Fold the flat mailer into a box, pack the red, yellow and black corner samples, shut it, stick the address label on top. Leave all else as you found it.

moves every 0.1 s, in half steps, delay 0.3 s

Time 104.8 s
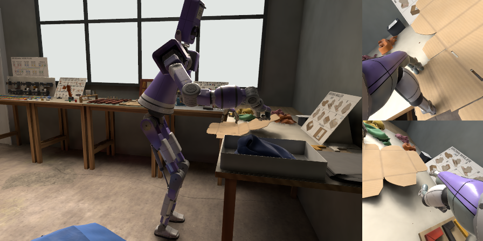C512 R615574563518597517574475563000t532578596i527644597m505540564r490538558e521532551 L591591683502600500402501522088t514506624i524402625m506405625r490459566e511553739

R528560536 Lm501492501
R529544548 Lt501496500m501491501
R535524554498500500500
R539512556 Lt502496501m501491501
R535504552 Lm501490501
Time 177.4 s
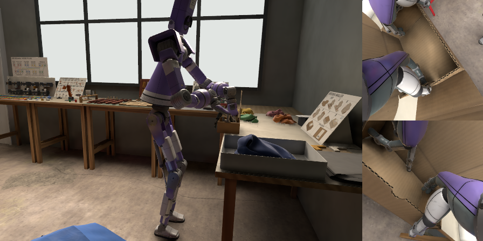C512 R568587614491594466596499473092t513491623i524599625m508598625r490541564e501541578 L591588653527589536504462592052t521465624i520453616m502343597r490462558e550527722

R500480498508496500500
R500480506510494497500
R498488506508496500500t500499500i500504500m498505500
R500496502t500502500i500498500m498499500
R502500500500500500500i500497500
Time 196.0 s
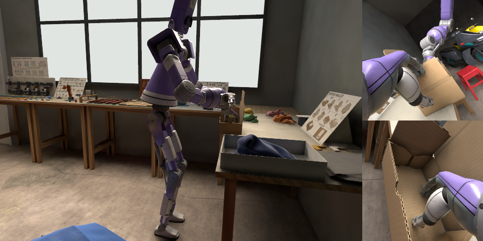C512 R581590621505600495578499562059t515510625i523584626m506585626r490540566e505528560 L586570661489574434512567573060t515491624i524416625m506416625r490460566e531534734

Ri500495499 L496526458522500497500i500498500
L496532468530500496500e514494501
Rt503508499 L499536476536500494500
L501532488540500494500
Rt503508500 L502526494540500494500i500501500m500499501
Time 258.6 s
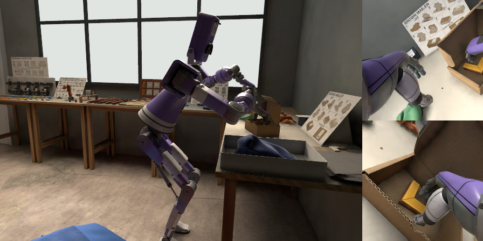C512 R626583614504599486596500528048t515515625i524578626m507578625r490540566e568552549 L620545668508600498403508522052t515487624i523420626m506420625r490459566e555521736

R443466457
R444482431
R457498408
R472504393
R485506389
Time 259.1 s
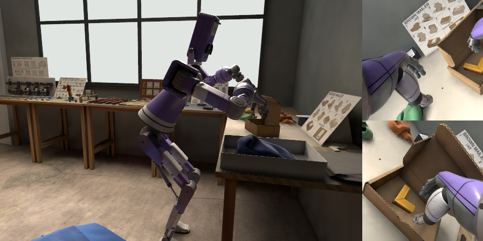C512 R619568609504599487596500528048t515515625i524578626m507578625r490540566e567547540 L620545668508600498403508522052t515487624i523420626m506420625r490459566e555521736

R498508390e439490415
R518506393
R542506401
R559506408500502500500
R561506408500506500500
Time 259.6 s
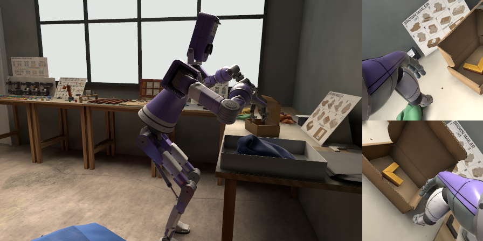C512 R614569582504599486596500528048t515515625i524578626m507578625r490540566e552547519 L620545668508600498403508522052t515487624i523420626m506420625r490459566e555521736

R559506404500516500500
R553508407500526498500
R549510409500534498500
R543512417500538498500
R540514424498538500500e508492504
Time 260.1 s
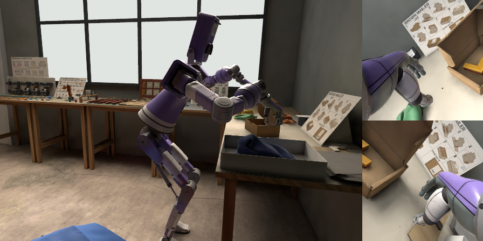C512 R628571558502599487598501521048t515515625i524578626m507578625r490540566e547544513 L620545668508600498403508522052t515487624i523420626m506420625r490459566e555521736

R540520426498536500500
R536530432498530500500
R531542442500524498500
R522538461500516498500
hold
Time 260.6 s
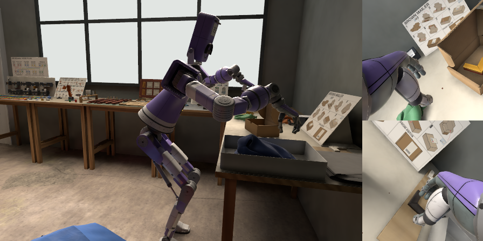C512 R638575537498599486599501489048t515515625i524578626m507578625r490540566e549543514 L620545668508600498403508522052t515487624i523420626m506420625r490459566e555521736

hold
R500500502
hold
R500512500t500506500i500495500m500495500
R498532502
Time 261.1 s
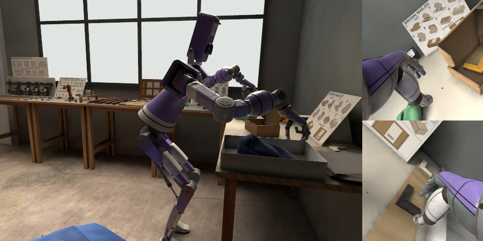C512 R642580530497599487598500480048t515515625i524578626m507578625r490540566e550544516 L620545668508600498403508522052t515487624i523420626m506420625r490459566e555521736

R498544502t500506500i500495500m500495500
R500540502t500505500i500495500m500495500
R500528500t500505500i500495500m500495500
Rt500505500i500495500m500495500
Rt500506500i500495500m500495500
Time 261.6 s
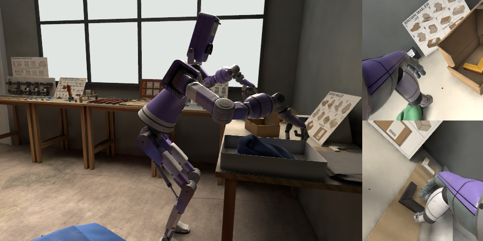C512 R642587530497599486598500480036t515521625i524573626m506573625r490540566e549547516 L620545668508600498403508522052t515487624i523420626m506420625r490459566e555521736

Rt500506500i500494500m500495500
Rt500506500i500494500m500495500
Rt500501500i500494500m500499500
Rt500503499i500497499m500498499
Rt501510497i499495498m500496498r500500499
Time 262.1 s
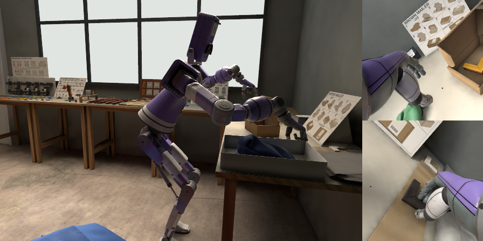C512 R642589530498599486598500480022t515529625i524566626m507565626r490540566e548548517 L620545668508600498403508522052t515487624i523420626m506420625r490459566e555521736

Rt502517495i499493497m499493497r500500497
Rt502520494i499491498m499491497
Ri499491497r500500497
Rr500500497
Ri498490497r500500497
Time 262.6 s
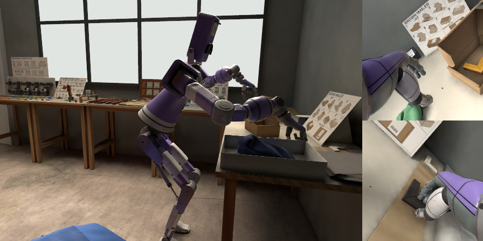C512 R642589530498599486598500480019t515530625i524564625m506564625r490540564e548548516 L620545668508600498403508522052t515487624i523420626m506420625r490459566e555521736

R500488500r500500497
R500462500
R500434500r500501497
R496418504e511462489
R483424521500490500500
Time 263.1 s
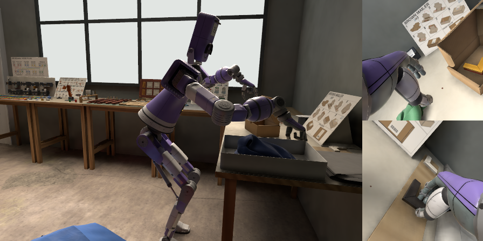C512 R642587530497599486598500480019t515530625i523564625m506564625r490540560e549547516 L620545668508600498403508522052t515487624i523420626m506420625r490459566e555521736

R461444548500476500500t501518494r500501499
R442470572500466502500
R439484584500464502500
R441492592500464502500r500501499
R445496595500466502500
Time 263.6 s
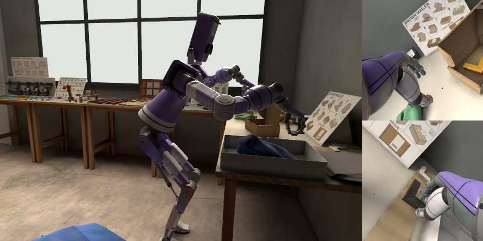C512 R637571537499599486600499491019t515530625i523564625m506564625r490542557e547542512 L620545668508600498403508522052t515487624i523420626m506420625r490459566e555521736

R452500599500468502500
R458502601502472500500
R469502582502478500500e517506515
R484500543
hold
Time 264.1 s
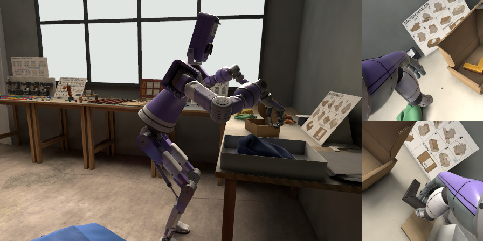C512 R623569561503599486598500520019t515530624i523564625m506564625r490543556e547545513 L620545668508600498403508522052t515487624i523420626m506420625r490459566e555521736

hold
hold
hold
hold
R500500498
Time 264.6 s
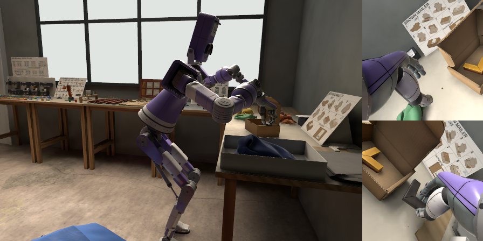C512 R620569569504599487596500527019t515530624i523564625m506564625r490543556e548545514 L620545668508600498403508522052t515487624i523420626m506420625r490459566e555521736

hold
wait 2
R486500539
R474500578
R476498602
R488498603
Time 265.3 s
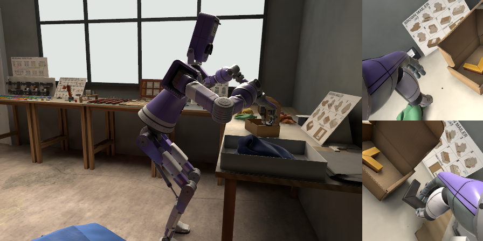C512 R619569571504599487596500527019t515530624i523564625m506564625r490543556e549545515 L620545667508600498403508522052t515487624i523420626m506420625r490459566e555521736

R500500602
R510500600
R520500595e551494579
R529502588
R540504574
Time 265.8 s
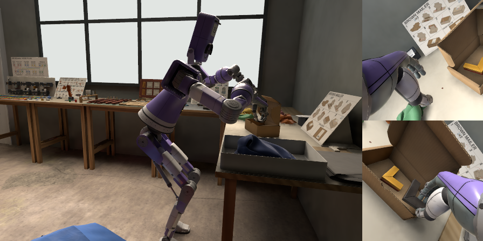C512 R617569597504599487596500527019t515530624i523564625m506564625r490543556e562548532 L620545668508600498403508522052t515487624i523420626m506420625r490459566e555521736

R548512561
R534526536
R515540513
R502556500
R500566498
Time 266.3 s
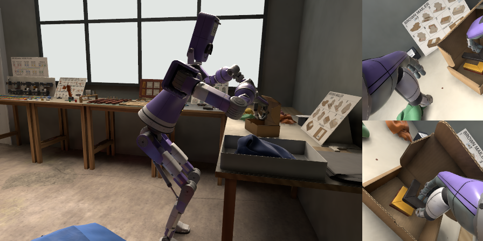C512 R626571614503599486596500527019t515530624i523564625m506564625r490543556e570547549 L620545668508600498403508522052t515487624i523420626m506420625r490459566e555521736

R500556500
R500538500e492512494
R500518500
R500506498
hold
